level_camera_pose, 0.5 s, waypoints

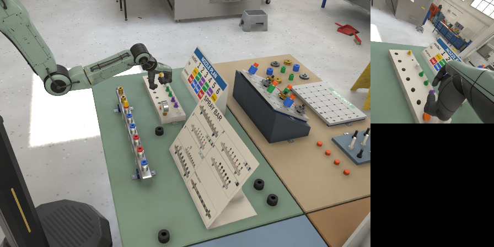R -98 855 1389, 2 100 4, 65 -4 76, 11, tips 22 35 128, 24 78 130, 8 52 89, -13 48 80. Base. Camera 977, 2 61 79, 100 -3 0
R476714597502600504565496576011t500500500i500500500m500500500r500500500 B500500500

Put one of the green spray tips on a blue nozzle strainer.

R489725612505600504576494565012t500499500i499500500
